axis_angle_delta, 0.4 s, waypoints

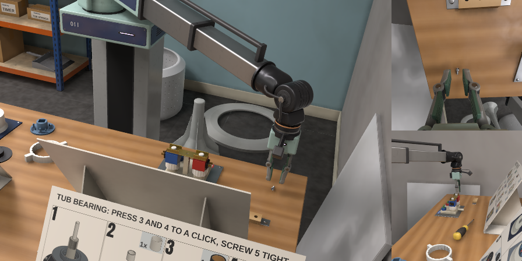R 580 750 56, 5 0 -100, -2 -100 0, 22. Base. Camera 1582 765 752, -83 -20 -51, -28 96 8

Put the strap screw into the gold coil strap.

position: -0.1 -0.3 -4.0; rotation: 0.01 0.00 -1.00 5.4
base: 0.0 0.0 0.0
